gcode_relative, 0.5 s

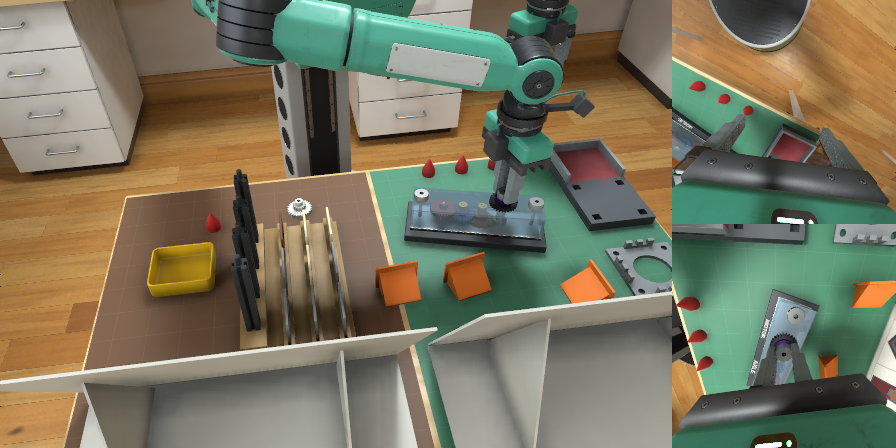R 642 23 92, 1 0 -100, 99 -11 1, 21. L 451 218 153, 0 0 -100, 0 100 0, 110. Camera 1158 -494 673, -67 29 -68, 43 90 -5

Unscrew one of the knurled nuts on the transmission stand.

T1 G91 G1 X0.1 Y-0.2 Z0.3 A-0.1 B0.5 C59.9 S0.0
